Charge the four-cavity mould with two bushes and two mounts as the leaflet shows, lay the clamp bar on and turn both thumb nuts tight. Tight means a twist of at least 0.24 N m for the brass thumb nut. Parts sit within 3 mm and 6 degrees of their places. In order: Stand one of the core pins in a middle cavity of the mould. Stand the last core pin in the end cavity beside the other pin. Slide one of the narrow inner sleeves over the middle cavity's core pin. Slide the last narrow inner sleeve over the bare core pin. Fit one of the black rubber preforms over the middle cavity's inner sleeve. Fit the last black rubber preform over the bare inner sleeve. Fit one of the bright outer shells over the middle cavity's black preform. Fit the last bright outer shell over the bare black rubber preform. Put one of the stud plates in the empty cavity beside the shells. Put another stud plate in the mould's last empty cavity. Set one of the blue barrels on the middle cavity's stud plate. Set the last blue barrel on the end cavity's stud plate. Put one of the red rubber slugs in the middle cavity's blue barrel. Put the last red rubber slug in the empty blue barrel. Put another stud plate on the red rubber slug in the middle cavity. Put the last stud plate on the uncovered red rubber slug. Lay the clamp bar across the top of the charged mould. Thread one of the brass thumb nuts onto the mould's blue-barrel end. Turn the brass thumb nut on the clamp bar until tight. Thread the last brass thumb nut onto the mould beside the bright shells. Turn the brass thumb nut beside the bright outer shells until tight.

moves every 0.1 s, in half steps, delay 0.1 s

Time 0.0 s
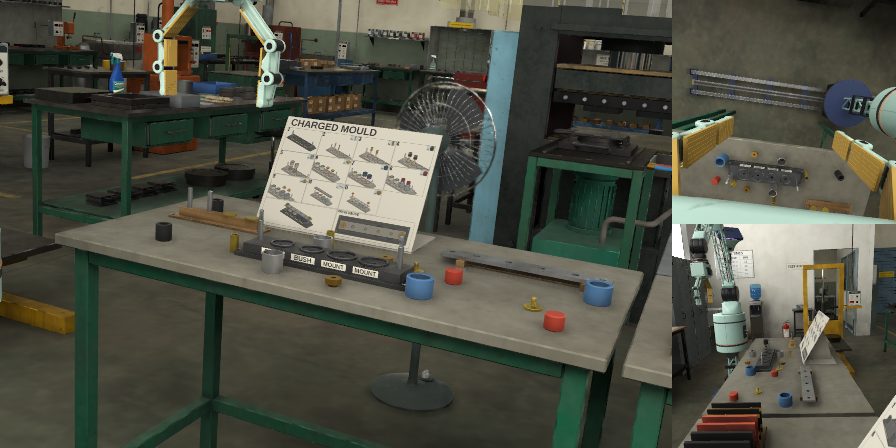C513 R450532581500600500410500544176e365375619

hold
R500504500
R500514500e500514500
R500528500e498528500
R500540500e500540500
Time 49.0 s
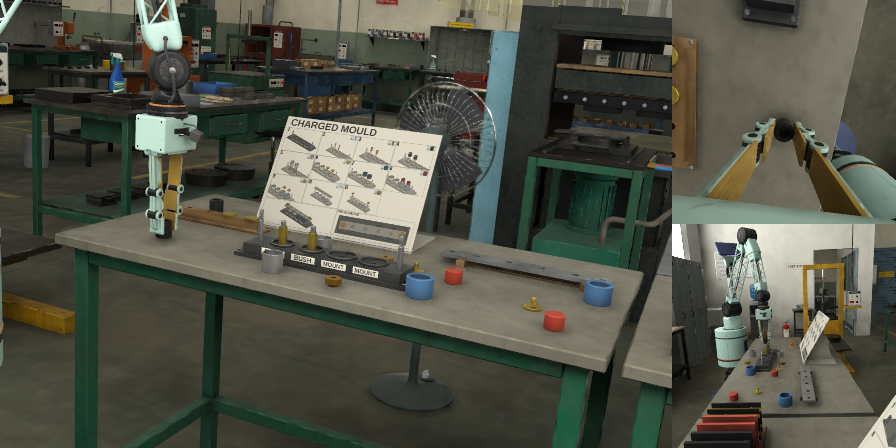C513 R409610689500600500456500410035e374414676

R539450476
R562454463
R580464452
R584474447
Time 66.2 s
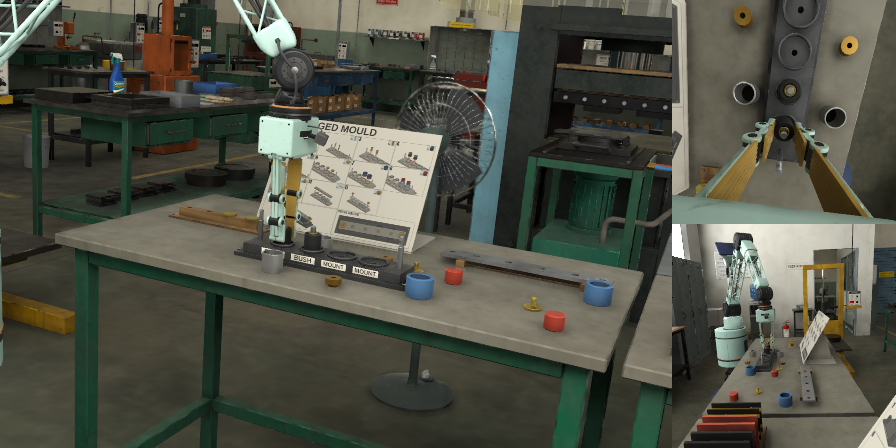C513 R477605670500600500456500410037e402430661

hold
R500498500
R500490500
R500478500
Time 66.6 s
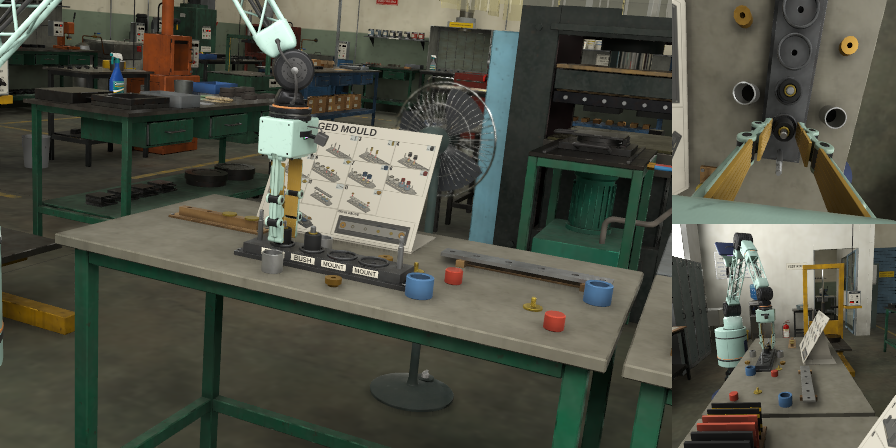C513 R477605670500600500456500410048e402430661

R500468500
R502460500
R510450505
R517446510500504502503
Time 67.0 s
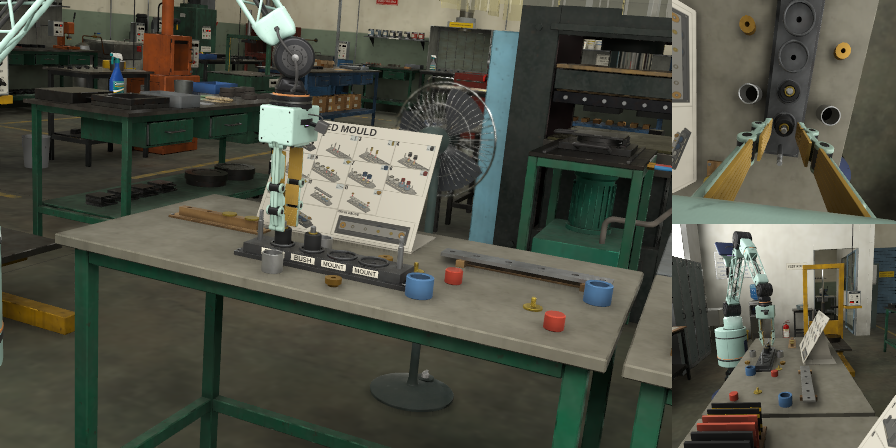C513 R477598670501600500456500410048e398427660

R521462512500524502500
R523482513500546502507
R525496515500560500500
R524498517500564500504
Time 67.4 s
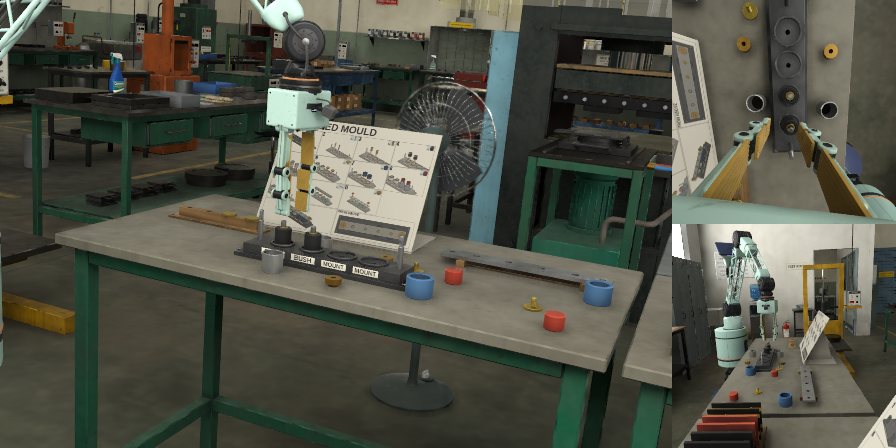C513 R482591673500600500437500422055e396425661

R528500517500566500500
R530504517500566500503
R532508518500566498500
R530510517500566498504
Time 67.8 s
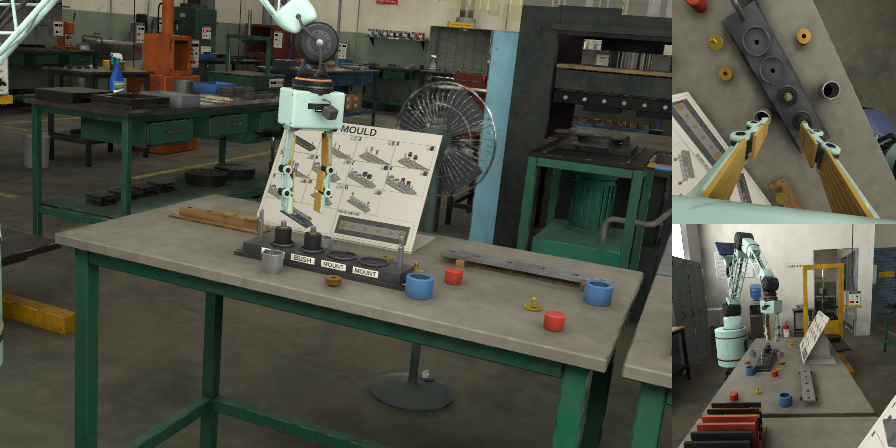C513 R488591676499600500408499462062e400428663

R530512517500566498500
R526514517500566498504
R525512515500564498500
R521516512500560498500
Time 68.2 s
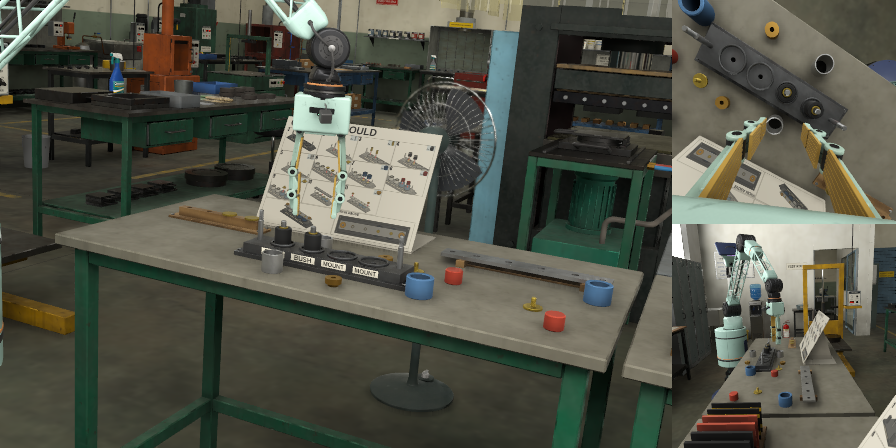C513 R494593680499600499401500510070e405433665

R523530513502540498500
R523540515502516498500
R515538510
R506528505500500498500
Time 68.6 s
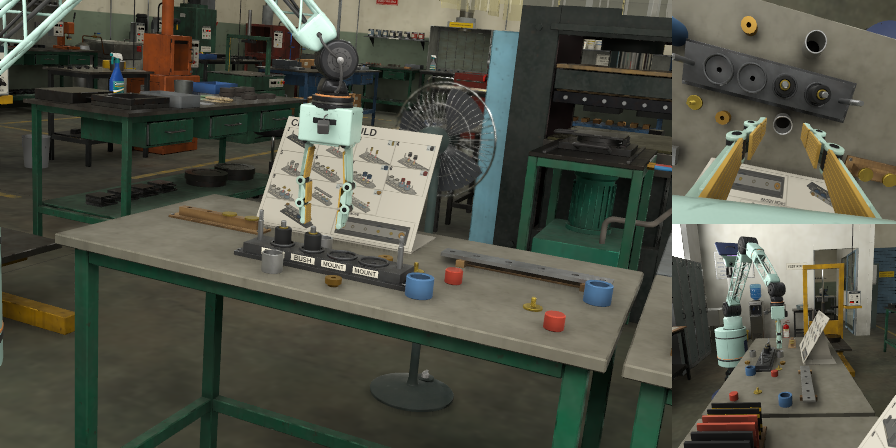C513 R499600683499600500406499534070e410438667

hold
R500502500
hold
hold
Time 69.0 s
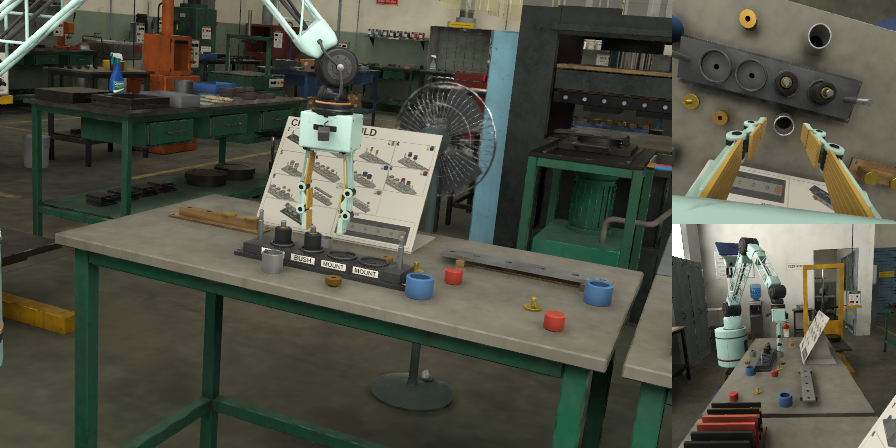C513 R499602683500600500406500534070e412440667

hold
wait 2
R500518500
R502536500
R502546500
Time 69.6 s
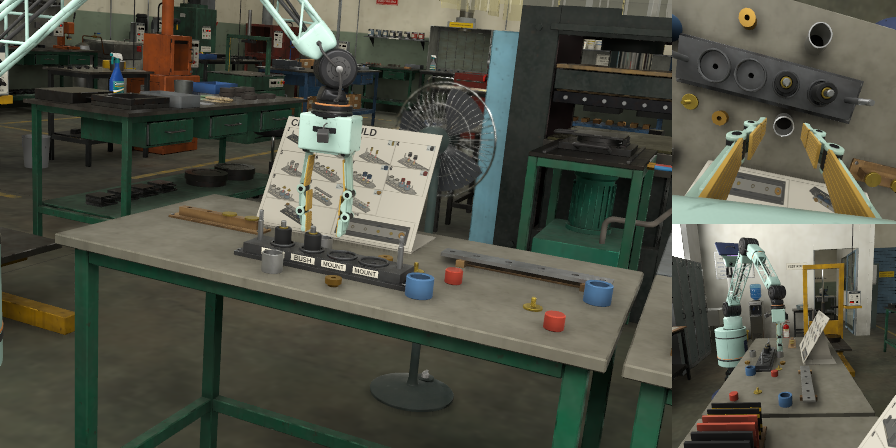C513 R499605683500600500406500534070e412440668

R500538498
R498526500
R500516500
R500508500
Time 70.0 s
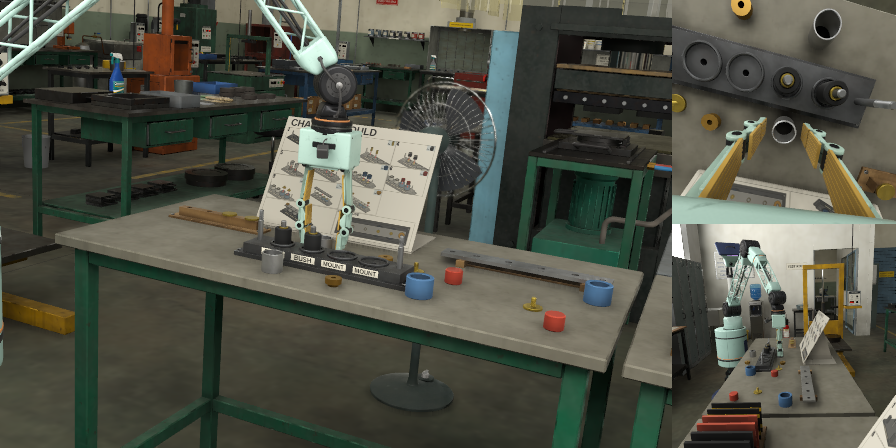C513 R499612683500600500406500534070e416444668

hold
hold
R500500500500500500464
hold
hold
